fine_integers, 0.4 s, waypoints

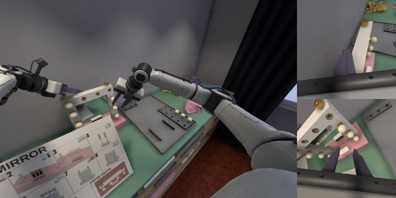R 627 -131 235, 54 34 -77, -30 -78 -55, 42. L 765 30 286, 48 -63 -61, -79 -61 0, 0. Base. Head -30 33. Camera 147 -44 566, 73 -42 -55, -50 -87 0
62727,-13080,23494,-24992,6233,-6355,4160,76502,2975,28625,22593,-11142,11057,0,0,0,0,-5236,5769

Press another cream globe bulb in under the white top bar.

61344,-23495,19825,-26413,9785,-6447,4160,76079,2652,27902,22594,-11171,10890,0,17,9,3,-5229,5769
